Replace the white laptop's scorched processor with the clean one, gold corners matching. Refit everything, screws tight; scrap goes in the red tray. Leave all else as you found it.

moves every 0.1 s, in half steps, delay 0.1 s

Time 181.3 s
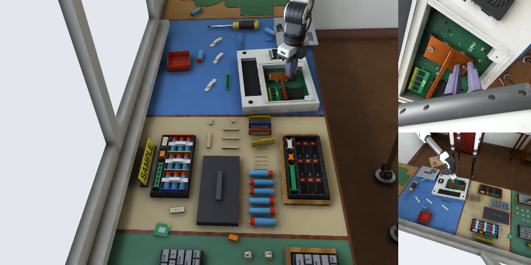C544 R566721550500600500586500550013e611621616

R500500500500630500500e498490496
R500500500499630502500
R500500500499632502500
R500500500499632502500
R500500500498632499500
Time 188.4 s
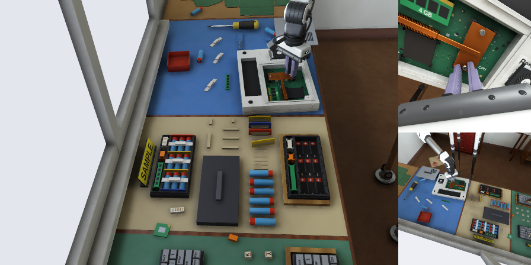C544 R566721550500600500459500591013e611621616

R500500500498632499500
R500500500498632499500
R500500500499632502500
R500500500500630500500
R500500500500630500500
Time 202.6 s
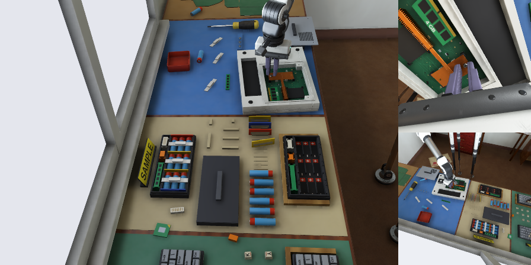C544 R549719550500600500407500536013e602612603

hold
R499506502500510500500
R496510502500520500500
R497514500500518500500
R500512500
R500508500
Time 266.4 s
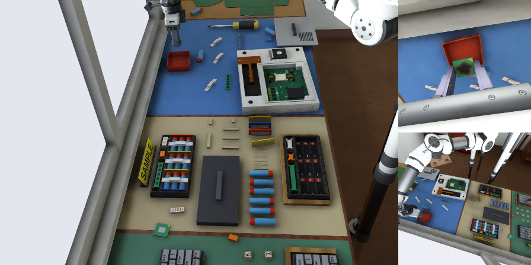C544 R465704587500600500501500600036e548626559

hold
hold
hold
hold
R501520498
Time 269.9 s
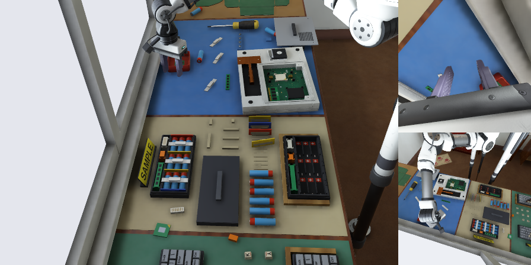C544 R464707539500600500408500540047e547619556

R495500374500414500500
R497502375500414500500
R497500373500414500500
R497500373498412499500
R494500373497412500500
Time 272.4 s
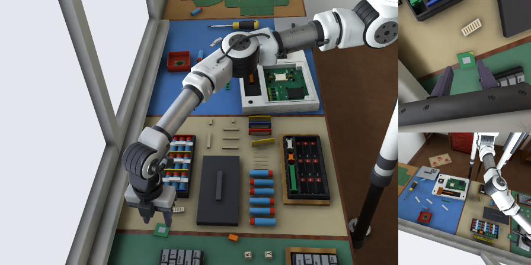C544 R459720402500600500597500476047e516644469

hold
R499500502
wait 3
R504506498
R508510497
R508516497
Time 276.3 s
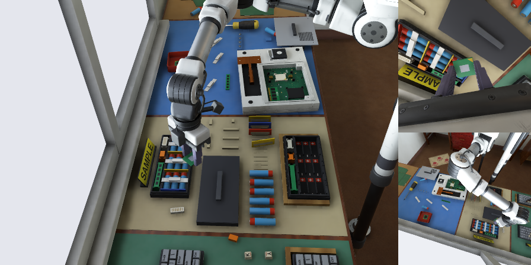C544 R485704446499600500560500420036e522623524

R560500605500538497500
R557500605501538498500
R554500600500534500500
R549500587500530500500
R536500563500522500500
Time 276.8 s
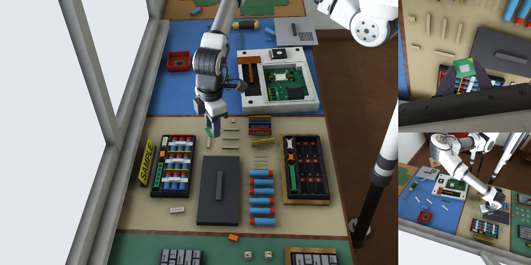C544 R500704471500600500533500406036e538617547

R516500530
hold
hold
R500500500
hold
B499496497
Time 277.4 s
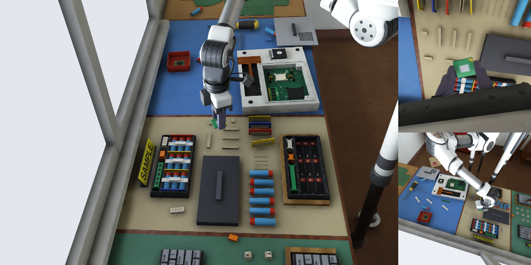C544 R502704474500600500529500404036e541616549

B497490492
B494483486
B491476480
B489470474
B487465470
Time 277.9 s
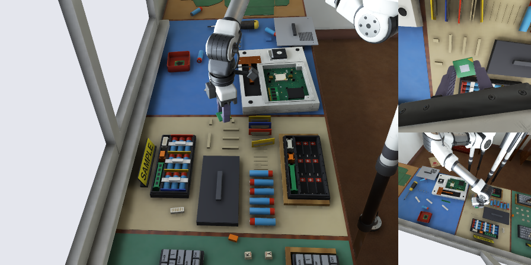C544 R508704486500600500525500403036e553616562

B486461467
B484458465
B484457463
B483457463
B484458464
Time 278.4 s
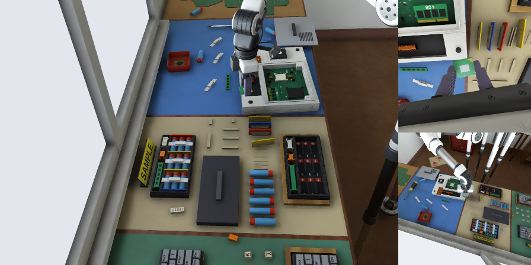C544 R529704517500600500513500401036e583616588

B485460466
B486463468
B488468472
B490474477
B493480483
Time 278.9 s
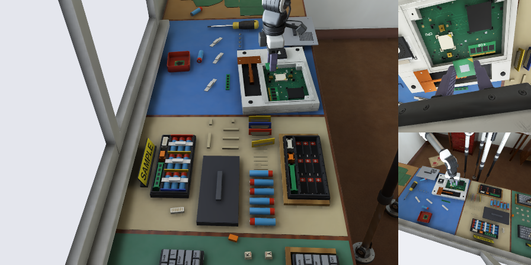C544 R552704543500600500502500400036e611616606

B495487489
B498494494
hold
hold
hold
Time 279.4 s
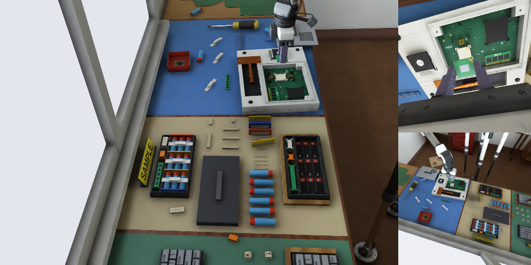C544 R558704550500600500499500400036e617616610

hold
R503512503
R503530505
R503554503
R502568501
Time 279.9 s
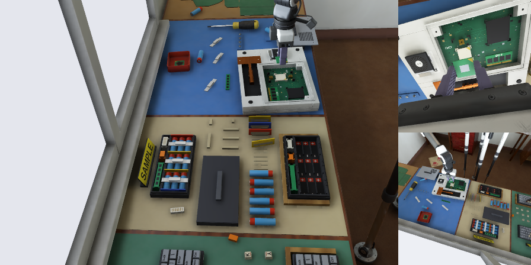C544 R558707550500600500499500400036e616618610

R501566498
R500552500
R500532500
R500520500
hold
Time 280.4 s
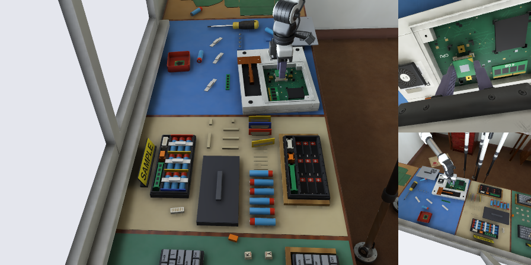C544 R558720550500600500499500400036e613625610

hold
hold
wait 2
R497502500506500505500
R497504500511502512500
R498504499509500511500
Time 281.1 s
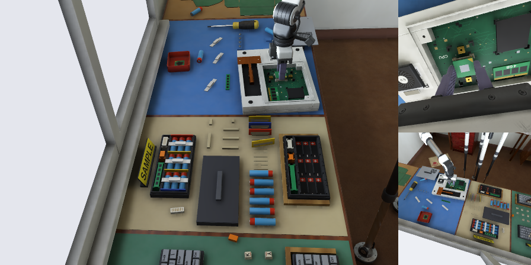C544 R558721550498600502499502400036e612624609

R500504500
R501504498502500501500
R503504497
R503502497497500495500
R501502498492500491500
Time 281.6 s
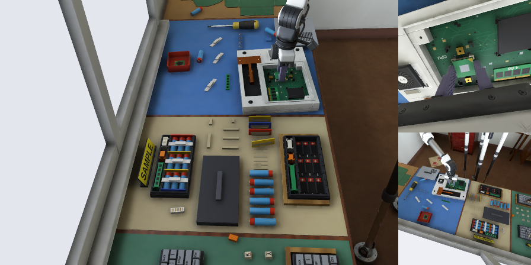C544 R558722550494600506498506400036e612624609

R500504500491500492500
R500504500492500493500
hold
R499502502
hold
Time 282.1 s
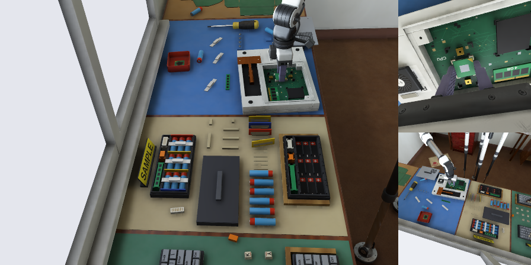C544 R558723550500600500498500400036e612626610

hold
R500502500500500500510
R500502500500500500507
hold
hold
R500494500
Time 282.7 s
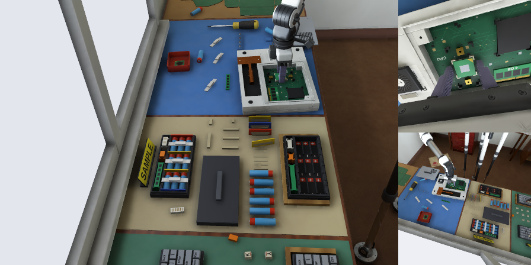C544 R558723550500600500499500400046e612626610

R500482500
R500480500
R500488500
hold
hold
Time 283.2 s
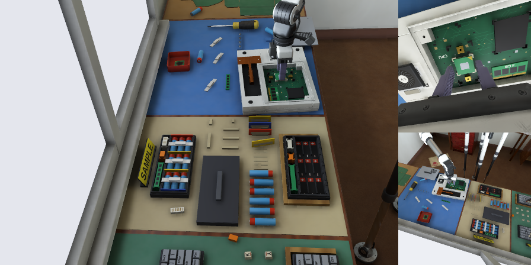C544 R558720550500600500499500400043e613625610

hold
hold
hold
R497500500
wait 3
R490480505500470500478
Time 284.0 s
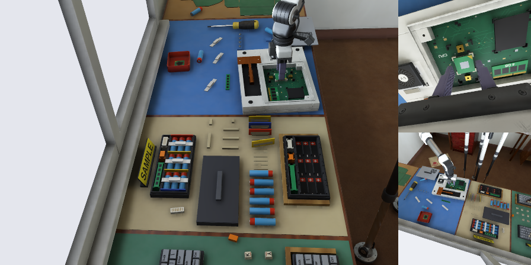C544 R558720550500600500499500400043e613625610

R478464513500440500500
R460464521500416500500
R451478526500408500500
R444492528500404500500
R444498531500404500500
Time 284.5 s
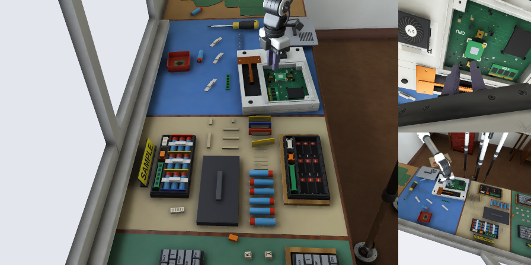C544 R548714555500600500561500420021e612624609

R443500532500404500500
R443500532502404501500
R443502530502408501500
R447504528502418501500
R465514520500446500500
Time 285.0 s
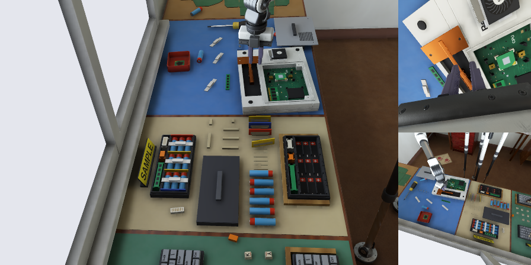C544 R534714562500600500599500487021e607629607

R482520511500474500500
R495516503
hold
R501502498
hold
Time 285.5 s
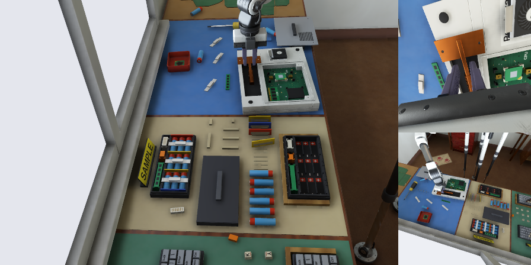C544 R531717564500600500600500498021e606631606

hold
R500506500503498500500
R503512500506498500500
R503516500508498499500
R502516501507500501500
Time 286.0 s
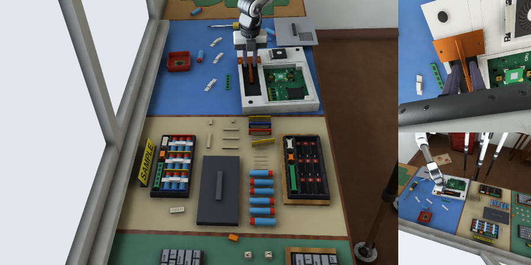C544 R532719564500600503600500499021e605631605

R500512500
hold
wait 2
R500500500501500498479
hold
R500500500500500500500
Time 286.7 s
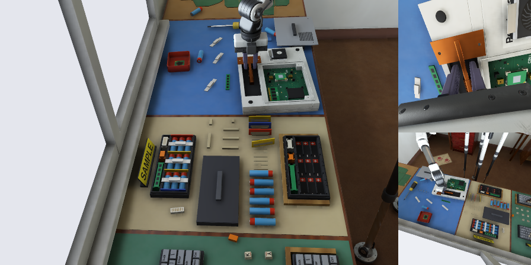C544 R532720564500600505600500499021e604632604

hold
hold
hold
R500492500
R500480500497500500500
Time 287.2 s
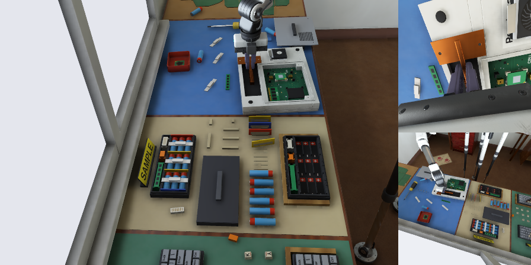C544 R532720564500600505600500499007e604631605

R509464492
R528452477497500500500
R555456452497500500500
R577472429496500499500
R590492414496500499500
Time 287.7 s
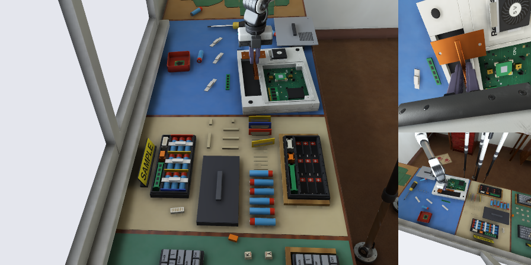C544 R539711557500600503600500499007e608625607

R594504412496500499500
R580520426
R551542454497500500500
R522550477
R507540492
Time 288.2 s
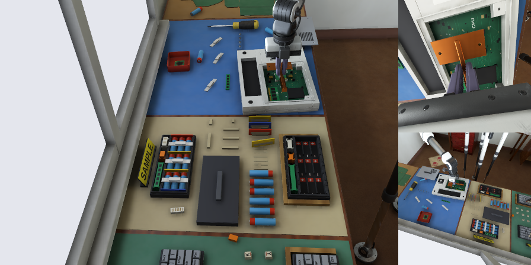C544 R557716541500600500600500499007e608627607

R501520498
hold
R500502500
hold
hold
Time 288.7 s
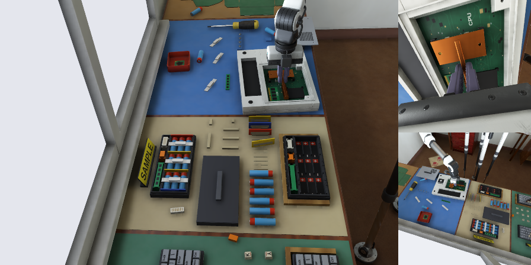C544 R558720540500600500600500499007e607628607

R498498499492502503500
R497498497485502508500
R498502499
R500506500495500503500
R502506501
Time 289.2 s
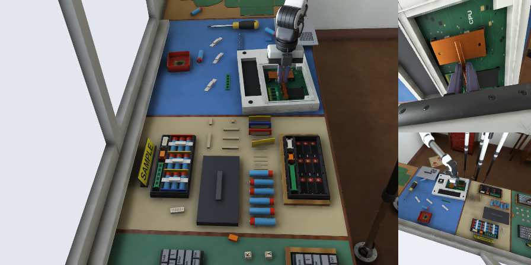C544 R558721540496600493600504498007e611630610

R502502504500500500500
R503502503505500497500
R502506501510500495500
R500508500511500494500
R500508500510500495500
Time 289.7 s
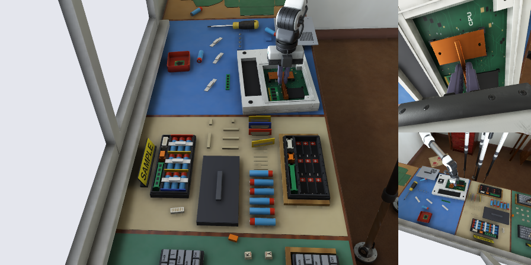C544 R558722540498600497600502498007e608630608

hold
hold
R500502500
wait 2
R500502500500500500510
R500502500500500500507
hold
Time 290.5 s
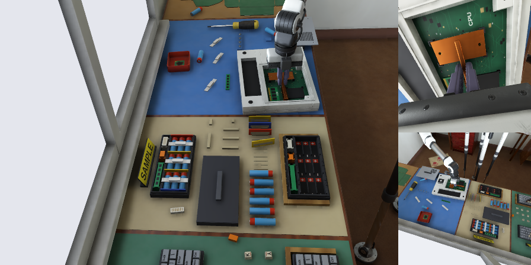C544 R558723540500600500600500498007e607630607

hold
R498494499
R500482500
R500478500
hold
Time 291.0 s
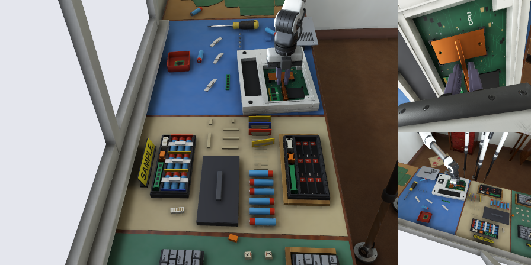C544 R558721540500600500600500498014e607628607

hold
hold
R494480516500488500500
R487462536500472500500
R475462571500460500500
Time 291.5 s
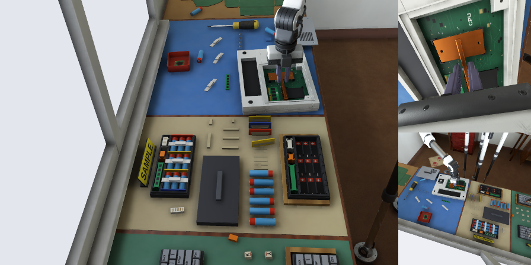C544 R557718542500600500600500503014e610626608

R467480596500452500500
R463494613500450500500
R462500618500448500500
R462502618501448498500
R460502616501446498500
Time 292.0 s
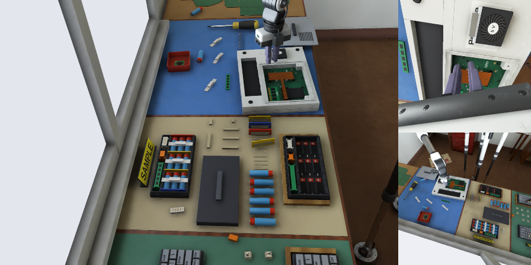C544 R549714567500600499590500543014e620626614

R460500616500446500500
R462500618500446500500
R462502618502448501500
R463502616502448501500
R461502615500448500500
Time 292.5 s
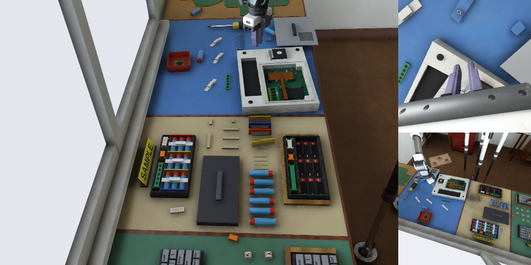C544 R539714596500600499562500578014e622631616

R461502615501446498500
R461504615503446500500
R463508610502448501500e469544487
R473514580500462500500
R489514538
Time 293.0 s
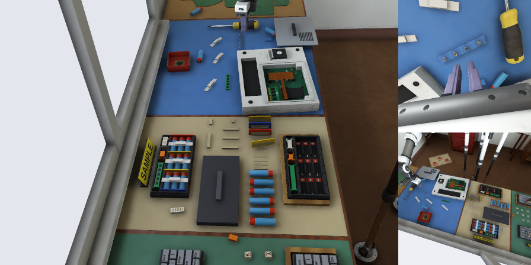C544 R529714624500600499523501597014e616640613

R498506509
R500500500
R500500500502500501500
hold
Re506536502
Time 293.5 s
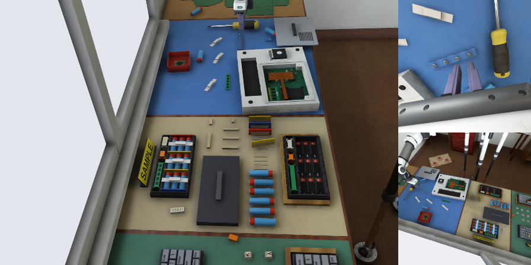C544 R529716627500600500518500598014e616640613

hold
hold
hold
R494516516500528500500
R488534529500552500500
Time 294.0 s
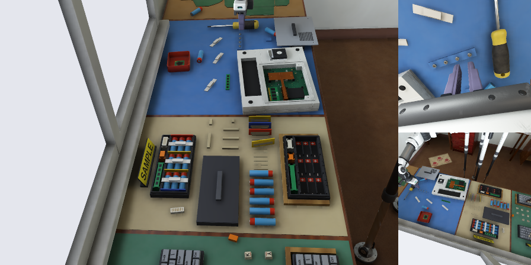C544 R529716627500600500519500598014e616645613

R491542526500546500500
R495534509
R502518501
hold
R500502500
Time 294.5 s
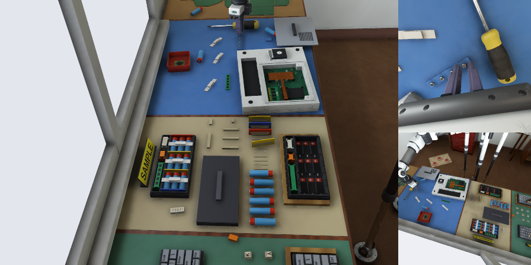C544 R527723631500600500543500590014e613649611

hold
hold
R498504499
R497508497
R497512497
R498512499
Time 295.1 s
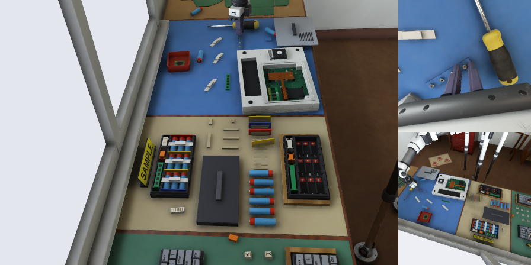C544 R527724631500600500543500591014e613650610

R500508500
hold
hold
R500500500500502500486
hold
hold
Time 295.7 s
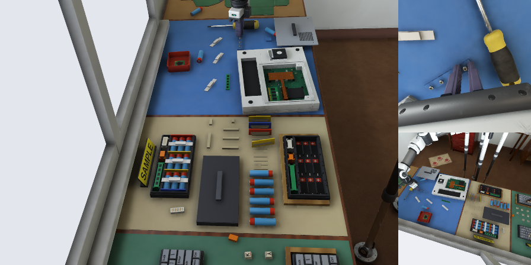C544 R527726631500600500543500590012e612650610

hold
R500498500
R500488500500498500500
R501472498500496500500
R505452485500486500500
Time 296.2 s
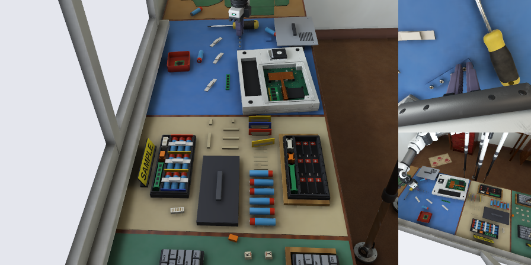C544 R527723631500600500542500591008e613649611

R509440465500476500500
R518448431500466500500
R527468402500462500500
R531488384500458500500
R533498380500458500500
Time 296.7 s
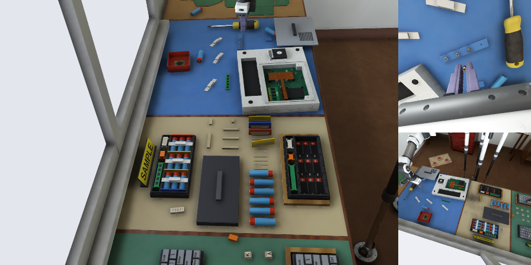C544 R532714613500600501516499599008e621642615

R531500379498458499500
R532500377498458499500
R532500377498458499500e500500500
R534500378500458500500e493502496
R533500380498460499500e487506494
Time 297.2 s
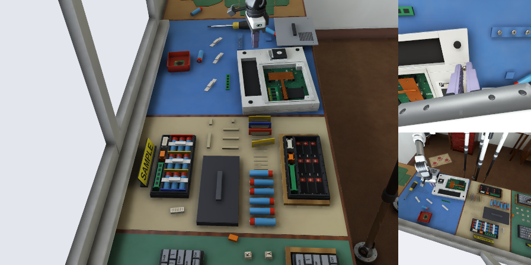C544 R540714582500600501479499598008e622641616

R531498379498458499500
R533504380498458499500
R530502386500460500500
R526510409499470502500
R519518435499478502500
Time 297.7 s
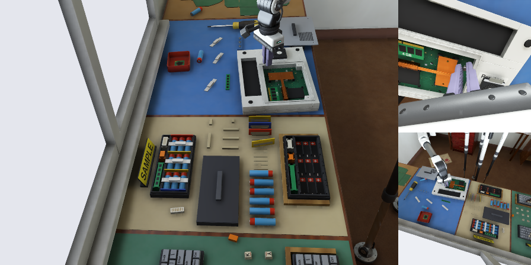C544 R548715554500600501448499586008e614641612

R510522467
R503520487
hold
R499504502
R499500502
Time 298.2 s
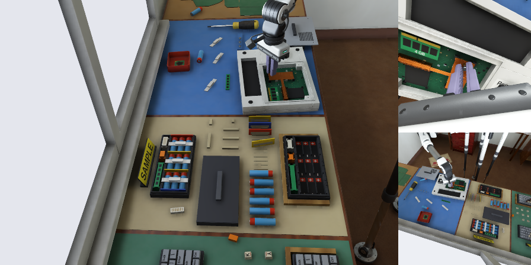C544 R549718550500600500444500583008e613643611

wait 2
R501500498
hold
R501504498
R498508499
hold
R498504499
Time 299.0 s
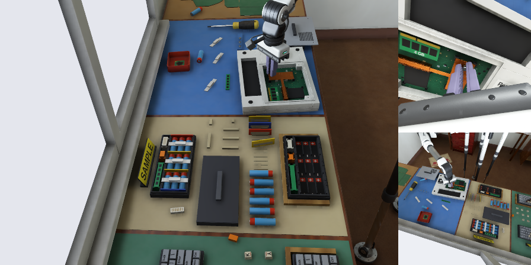C544 R549719550500600500444500583008e612644611

R500506500
R500508500
R500506500
hold
hold
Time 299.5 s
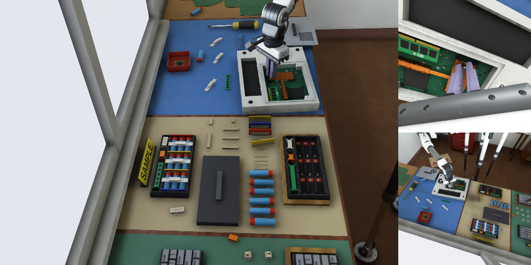C544 R549721550499600500444500583008e612645611

R502500501501498498500
hold
hold
hold
R502500501500510500500
R502500501500550500500
